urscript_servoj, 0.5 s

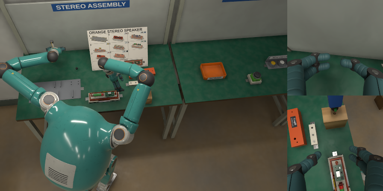R joints 147 38 -97 100 108 -98 -116, 455 -44 146, 13 -41 -90, -92 -39 4, 68, tips 0 -43 145, 12 42 146, -12 42 146. L joints 121 114 -101 125 -141 64 2, 544 519 129, 67 46 -58, 58 -82 1, 21, tips 0 20 129, 12 -18 131, -12 -19 131. Torso joints 346. Base. Camera -384 -491 1591, 49 17 -86, 40 -91 5
servoj([2.5616, 0.6550, -1.6844, 1.7493, 1.8889, -1.7064, -2.0322]) # right
rq_move(118) # right
set_thumb([0.000, -0.043, 0.145]) # right
set_index([0.012, 0.042, 0.146]) # right
set_middle([-0.012, 0.042, 0.146]) # right
servoj([2.1122, 1.9914, -1.7711, 2.1742, -2.4527, 1.1108, 0.0347]) # left
rq_move(213) # left
set_thumb([0.000, 0.020, 0.129]) # left
set_index([0.012, -0.018, 0.131]) # left
set_middle([-0.012, -0.019, 0.131]) # left
set_torso([0.346])
set_base([0.000, 0.000, 0.0000])

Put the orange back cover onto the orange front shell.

servoj([2.4858, 0.7132, -1.6983, 1.6602, 1.7252, -1.5960, -2.3595]) # right
rq_move(117) # right
servoj([2.1130, 1.9911, -1.7702, 2.1735, -2.4514, 1.1114, 0.0338]) # left
set_thumb([0.000, 0.019, 0.129]) # left
set_index([0.012, -0.019, 0.131]) # left
set_middle([-0.012, -0.018, 0.131]) # left
set_base([0.000, 0.000, -0.0003])
